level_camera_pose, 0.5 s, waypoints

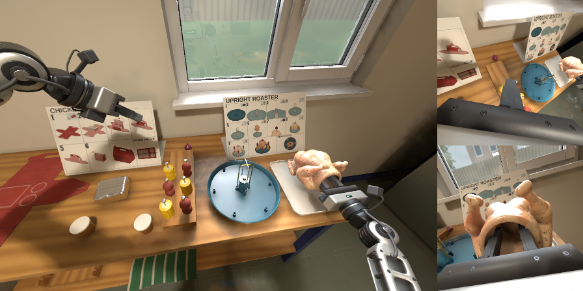R 368 439 342, -17 5 98, 98 1 17, 35. L -230 219 372, 42 74 53, 86 -14 -49, 0. Base. Head 6 41. Camera 556, 0 66 75, 100 0 0
R592610336483505598598501517035 L443555343542574553586486451000 B500500500 E500500

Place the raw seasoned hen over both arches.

R579588333453491588588506547058 L455547342566563542564483425000
